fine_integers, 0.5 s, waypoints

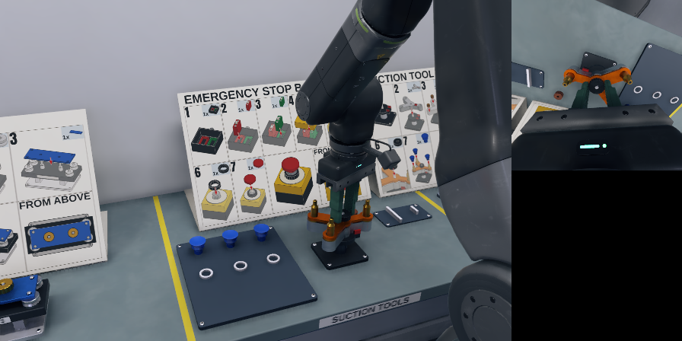R 422 -185 98, 0 0 -100, 1 100 0, 29. Base. Camera 8 401 548, 67 -59 -46, -67 -75 -1
42244,-18469,9816,209,31409,-2,2878,0,0,0

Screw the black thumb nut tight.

42296,-18427,9821,947,31402,15,4378,-3,-1,1
